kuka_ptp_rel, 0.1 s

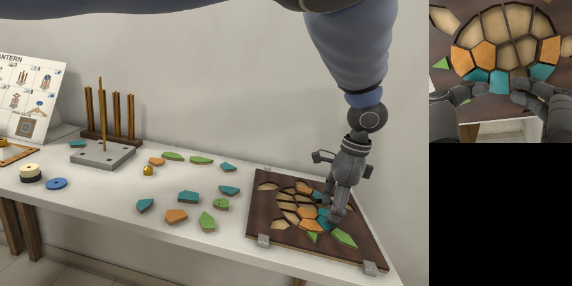R joints -3 103 -28 60 -69 26 91, 393 -1107 26, 0 0 -100, 87 -49 0, 39, tips 0 -32 159, 15 30 160, -15 30 160. Torso joints 639. Base. Camera -91 -711 409, 91 -13 -39, -9 -99 11

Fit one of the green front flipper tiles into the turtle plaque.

PTP_REL {A1 0.34, A2 0.35, A3 -0.12, A4 0.19, A5 -0.31, A6 0.13, A7 0.01}
GRIP(42.9)
SET_thumb({thumb_x 0.0, thumb_y -3.1, thumb_z 0.0})
SET_index({index_x 0.0, index_y 2.9, index_z 1.1})
SET_middle({middle_x 0.0, middle_y 3.4, middle_z 0.1})
